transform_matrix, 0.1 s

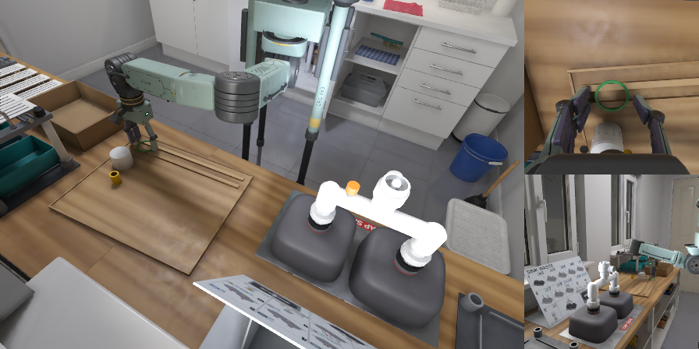R 493 -366 39, 0 0 -100, 19 98 0, 71. Base. Camera 1087 167 659, -68 -15 -72, -29 95 7
matrix: -0.982 0.188 0.003 0.493 0.188 0.982 -0.001 -0.366 -0.004 0.000 -1.000 0.039; gripper: 0.071
base: 0.000 0.000 0.000

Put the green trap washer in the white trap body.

matrix: -0.982 0.189 0.002 0.492 0.189 0.982 -0.002 -0.366 -0.002 -0.002 -1.000 0.033
